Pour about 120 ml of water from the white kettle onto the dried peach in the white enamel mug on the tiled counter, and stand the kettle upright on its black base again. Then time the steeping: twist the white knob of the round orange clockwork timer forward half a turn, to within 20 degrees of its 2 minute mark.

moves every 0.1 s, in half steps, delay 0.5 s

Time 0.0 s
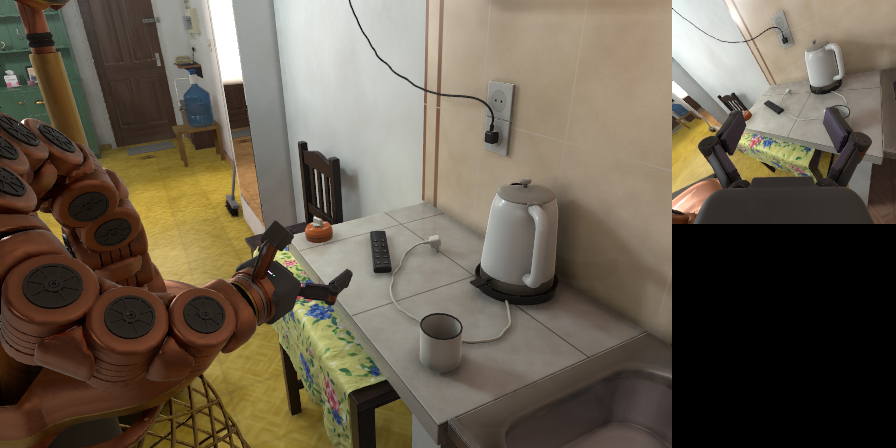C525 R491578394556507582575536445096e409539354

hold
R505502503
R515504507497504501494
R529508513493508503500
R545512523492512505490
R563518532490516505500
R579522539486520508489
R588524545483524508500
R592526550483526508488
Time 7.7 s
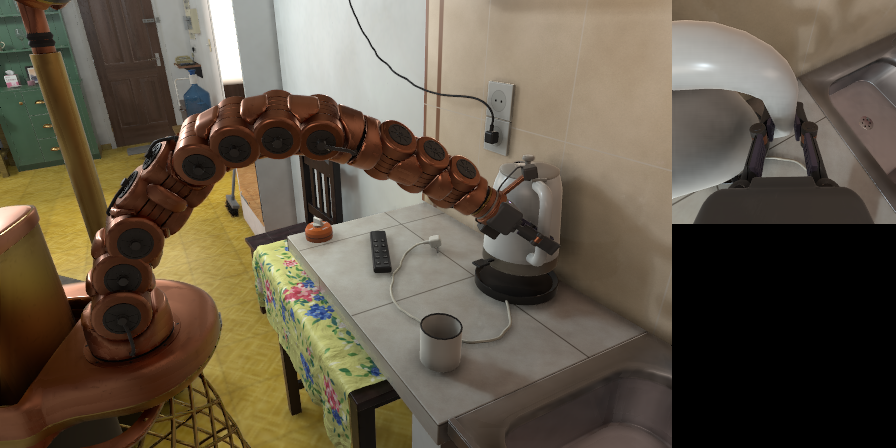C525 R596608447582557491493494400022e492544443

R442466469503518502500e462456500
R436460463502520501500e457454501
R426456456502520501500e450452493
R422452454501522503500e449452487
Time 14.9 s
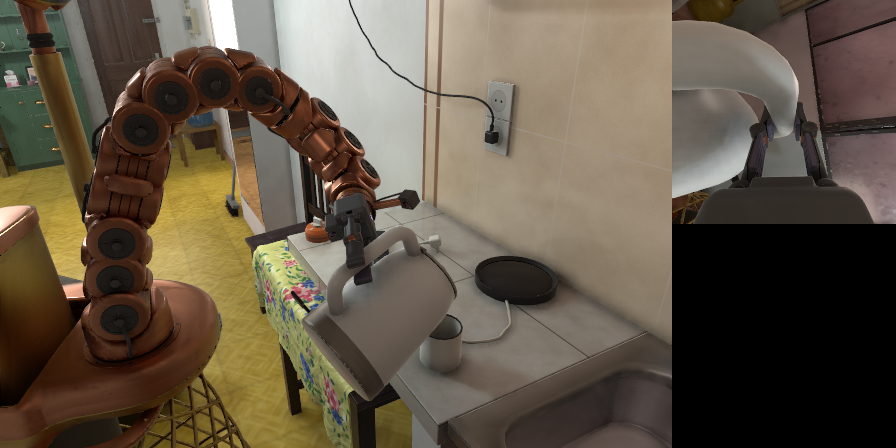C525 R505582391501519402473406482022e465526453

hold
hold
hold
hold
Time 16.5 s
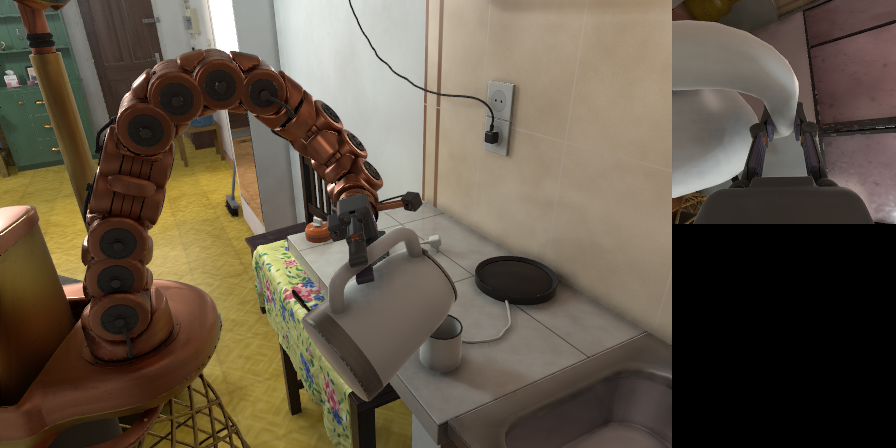C525 R506582392500516401476404485022e466528454

R514488508494500510500e511512528
R509490505495500509500e507510523
R505490503496498507500e501506517
hold
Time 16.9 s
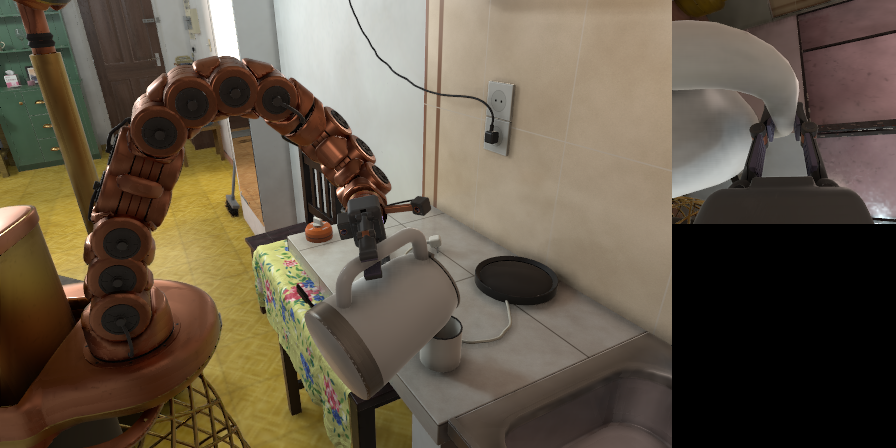C525 R509582394499510400484402490021e471532458

hold
R497496501
hold
hold
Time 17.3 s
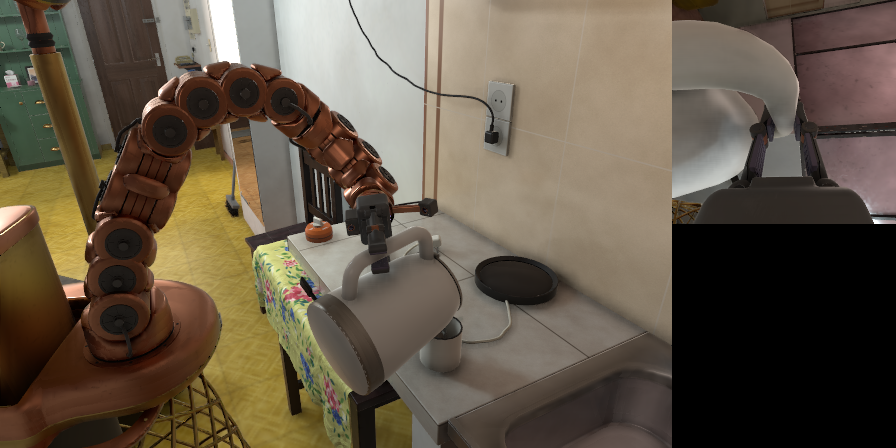C525 R512581396499506400491401494021e473534463

hold
hold
hold
hold
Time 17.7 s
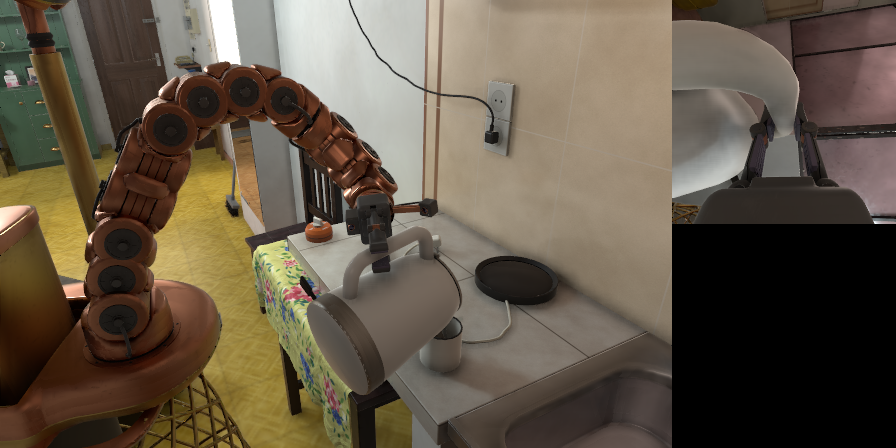C525 R512581396500505400492400495021e473535464

hold
hold
hold
hold
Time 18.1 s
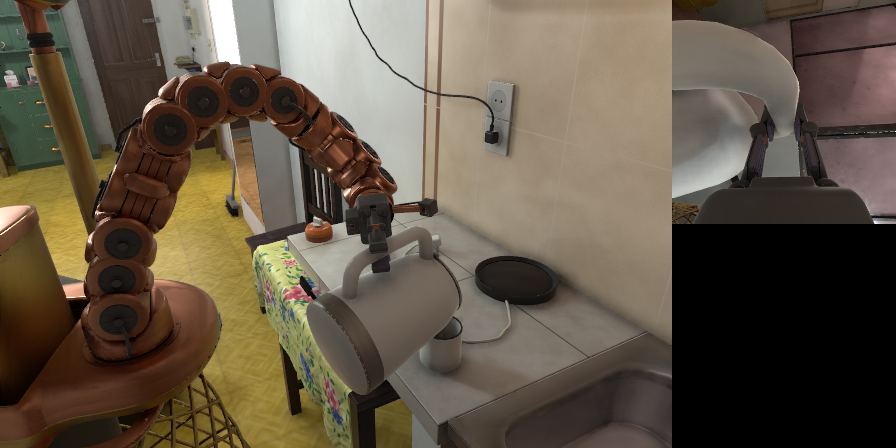C525 R512581396499505400492400495021e473535464

hold
hold
hold
hold
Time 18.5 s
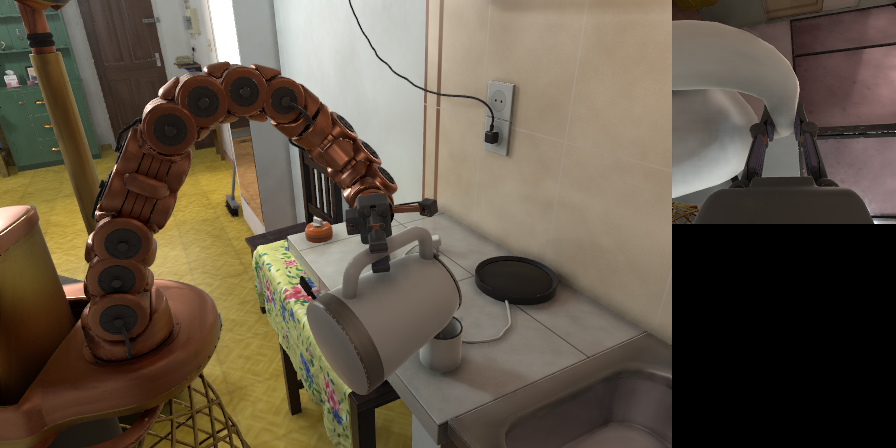C525 R512581396499505400492400495021e473535464

hold
hold
hold
hold
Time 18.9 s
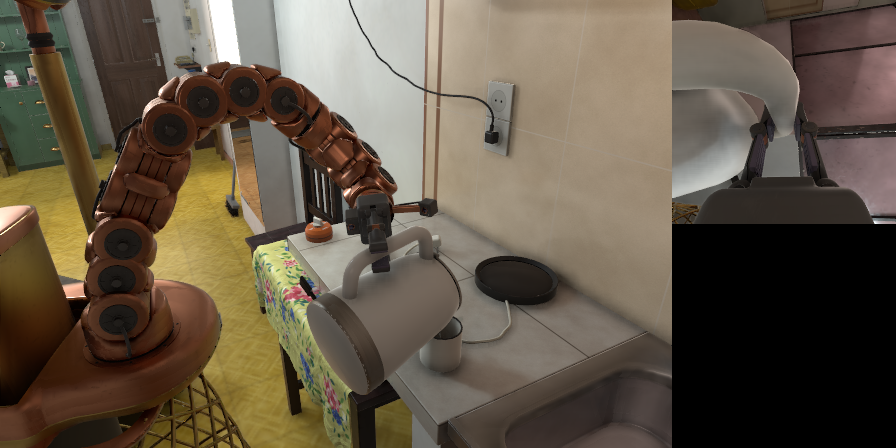C525 R512581396499505400492400495021e473535464

hold
hold
hold
hold
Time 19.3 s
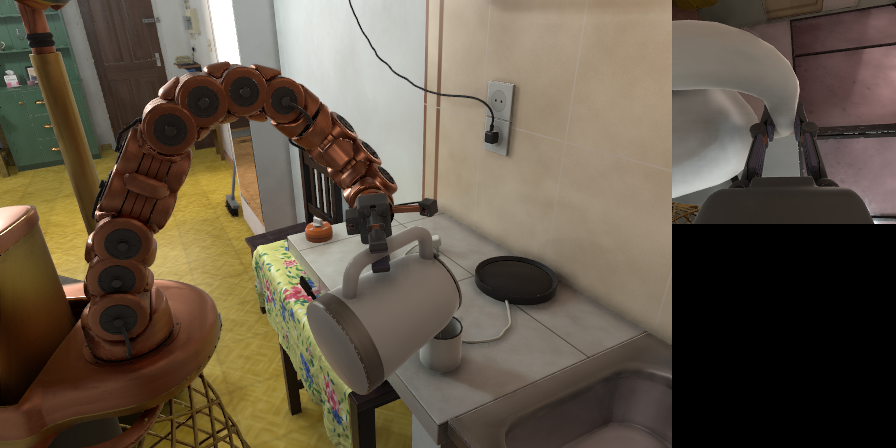C525 R512581396499505400492400495021e473535464

hold
hold
hold
hold
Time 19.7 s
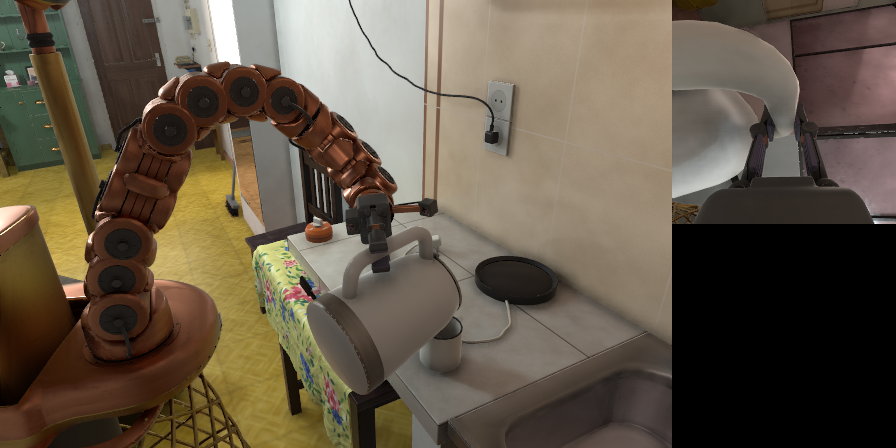C525 R512581396499505400492400495021e473535464

hold
hold
hold
hold
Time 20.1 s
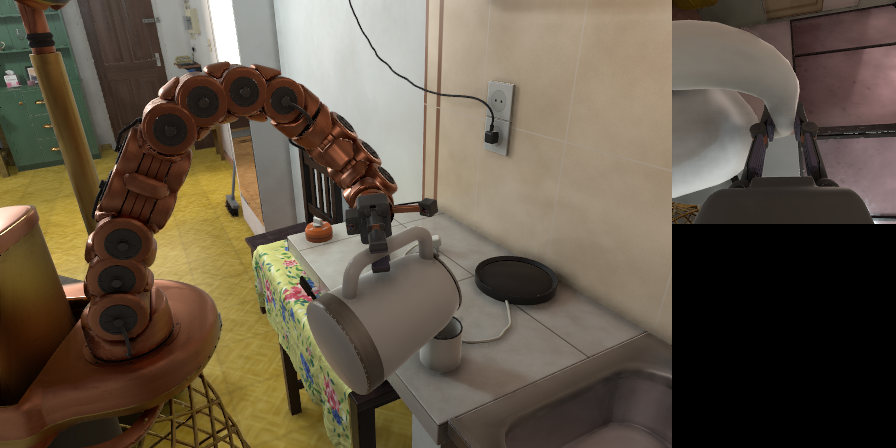C525 R512581396499505400492400495021e473535464

hold
hold
hold
hold
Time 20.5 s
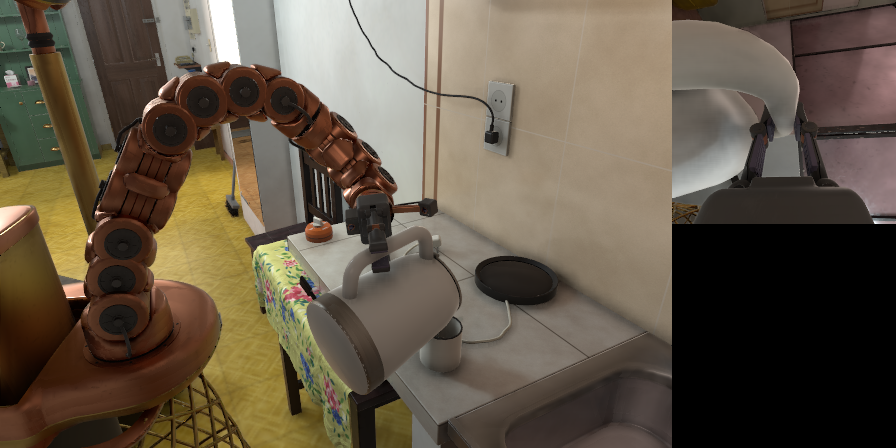C525 R512581396499505400492400495021e473535464

R502494501498500503500
hold
R503494502496500502500
R503494502496500502500
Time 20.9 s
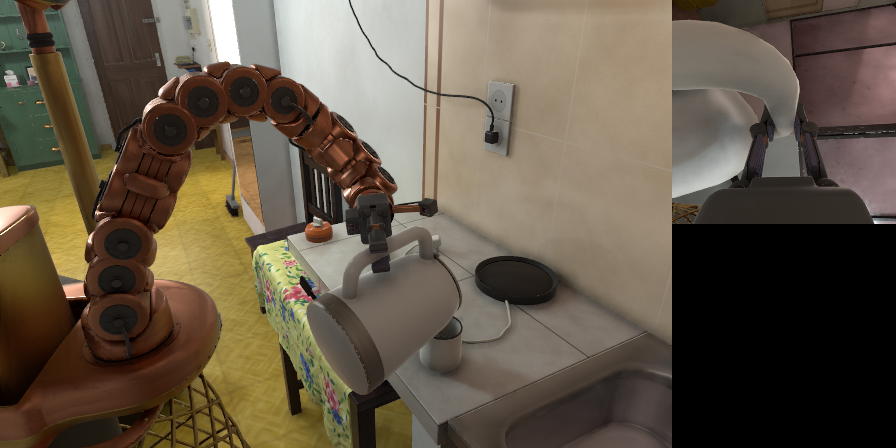C525 R512581396499505400492400495021e473535464

hold
hold
hold
hold
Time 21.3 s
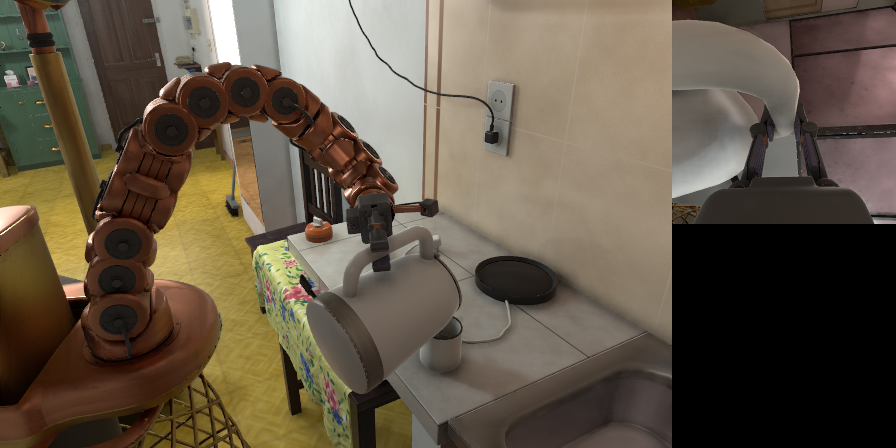C525 R513580396499504400493400496021e473535464

R495500497501500498500
R490502494504500493500
R481504488510500487500
R473504483513502482500
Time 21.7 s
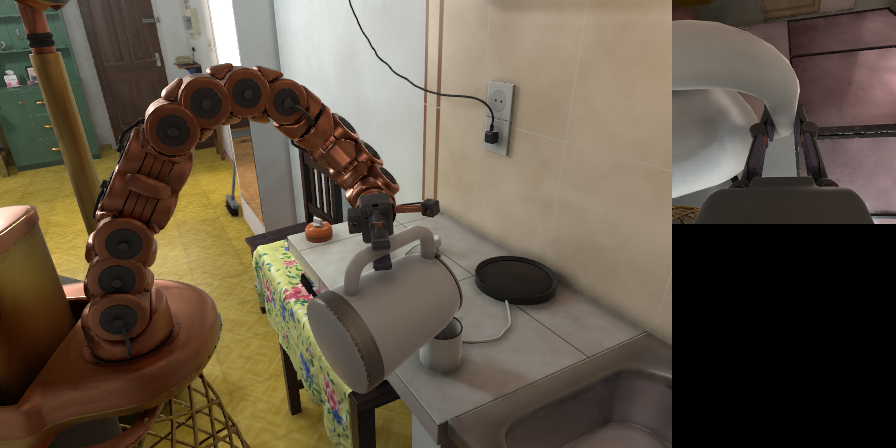C525 R513580397499503400494400497021e474536465

R466500479515502479500
R464494478515502476500
R466488479515500476500
R468484480515500479500
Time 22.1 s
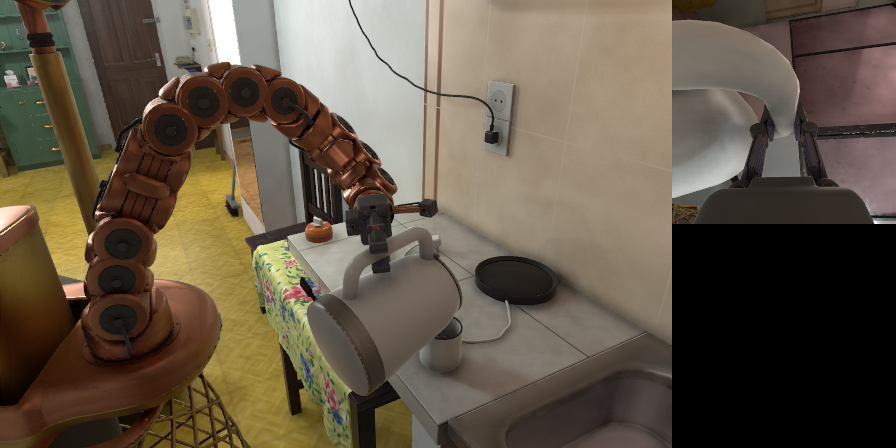C525 R512581396500506400490401494021e473535464

R476486485512502484500
R486488492507502488500
hold
R498496499502500497500
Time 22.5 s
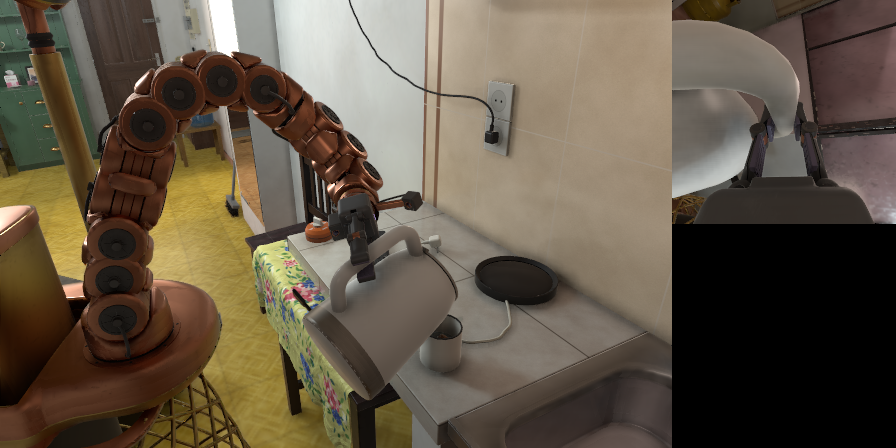C525 R504581391502518402472406482021e463526457

hold
hold
hold
hold
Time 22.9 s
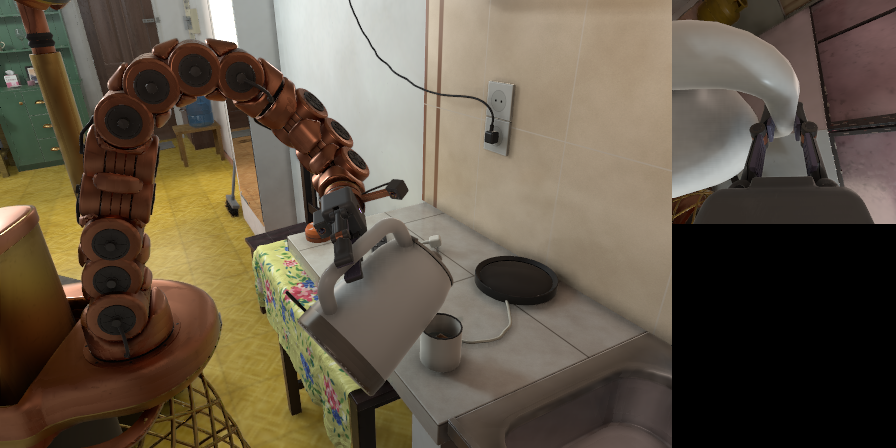C525 R501579388503524403465409477021e458522453

hold
hold
hold
R497496501503500495500
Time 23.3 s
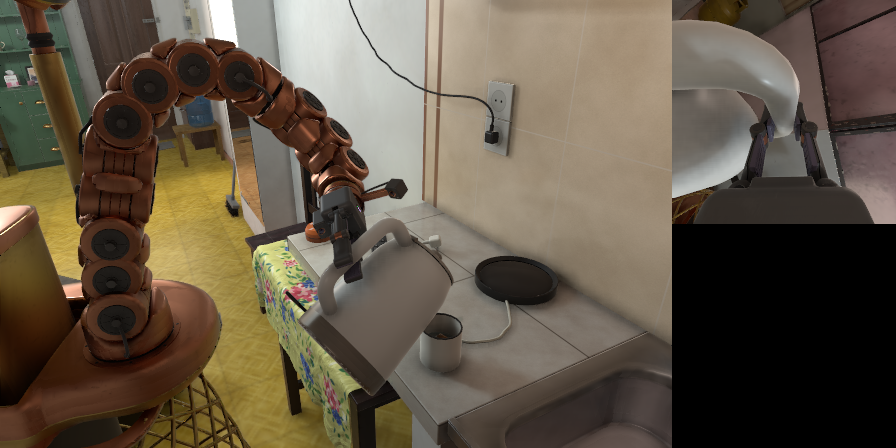C525 R501579388503524403464410476021e458522453

R497492501505498491500
R501488503507498488500
R507482507508496486500
R516478512513494482500
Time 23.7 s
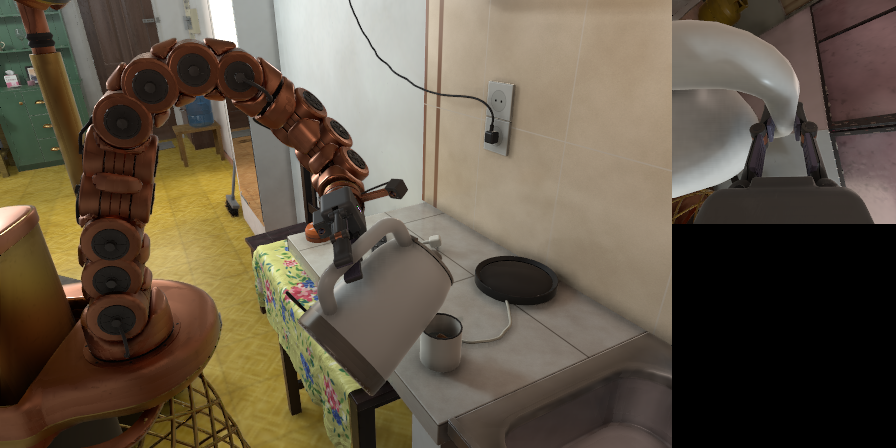C525 R501579388503524403464410476021e458522453

R524474517515492479500
R538474526519490474500
R550476533520488472500
R557480540521486473500
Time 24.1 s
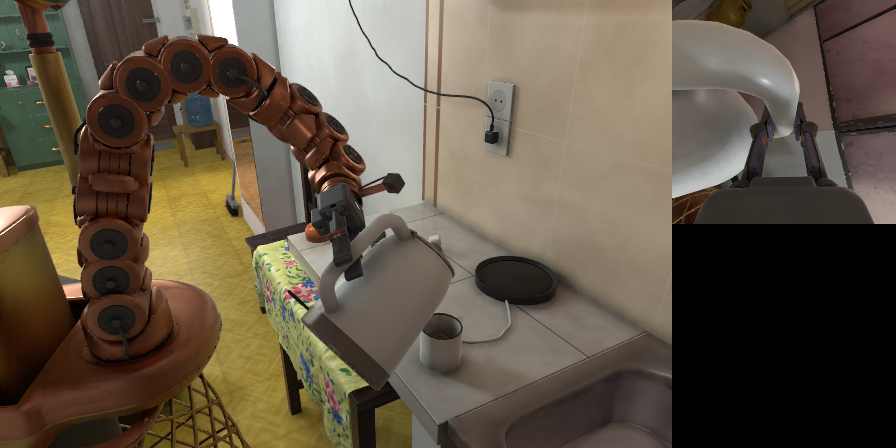C525 R501578389506528404460413472021e456520452

R563488543523484474500e491484504
R570496546523480474500
R575502546523480474500
R578512548524478477500
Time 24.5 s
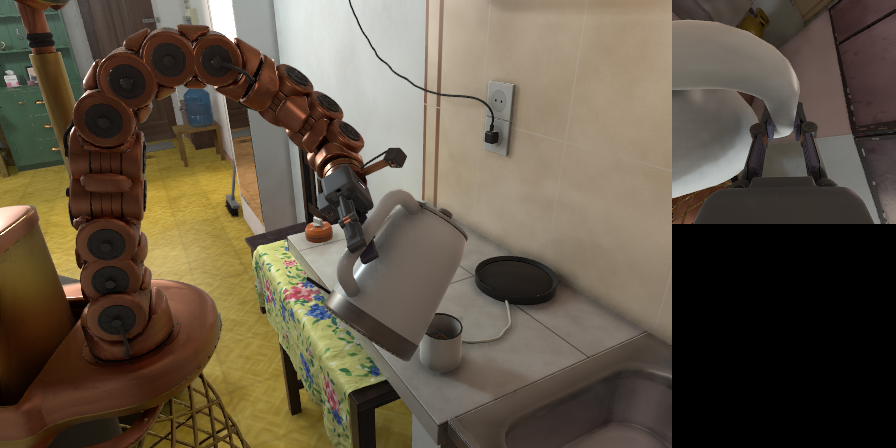C525 R508574393517537409449424460021e451515450

R582520550524478480500
R583526552524478480500
R583532552523476481500
R582534550524476484500
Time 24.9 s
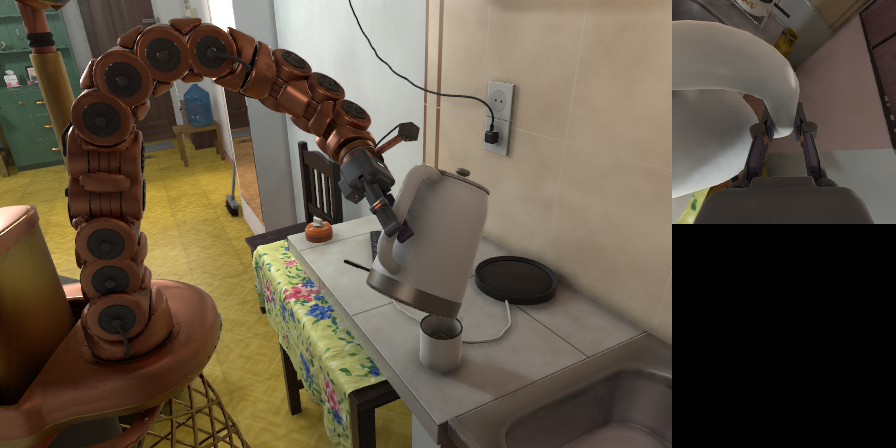C525 R521573402534546418443441443021e449512450

R582538550523476486500
R583542552522476488500
R581544552521476489500e546532502
R581542552520474491500e546532498
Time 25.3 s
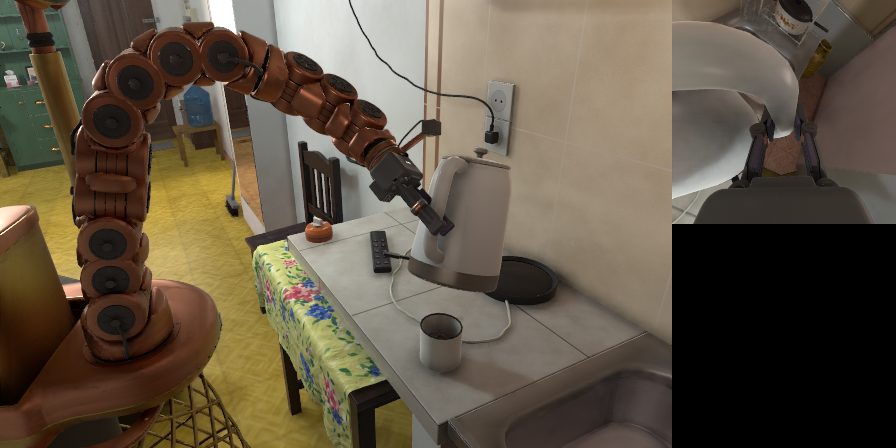C525 R539578412552552432445459427022e454513449

R579544551520474491500e551536494
R579546551519474493500e553538490
R577542547518474494500e554540489
R576542549517474496500e556542485
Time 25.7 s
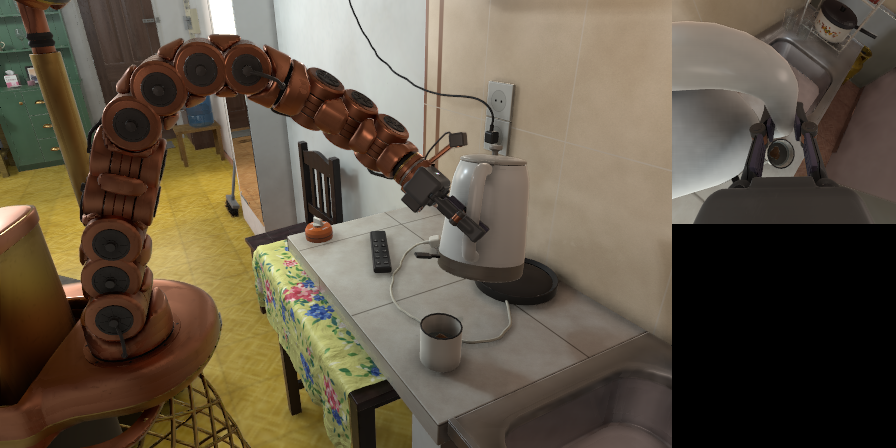C525 R556587423566555448455473415022e463519450

R572538547515476495500
R564540544514478497500
R558538538512480496500
R545536530511484497500
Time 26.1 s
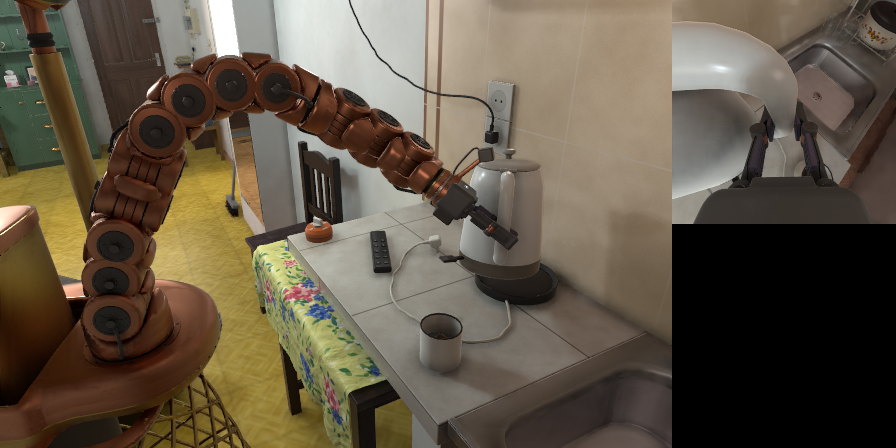C525 R573596433575556466470484406022e474527450

R533534523510486499500
R523524516510490499500
R513520513510494499500
R506516506
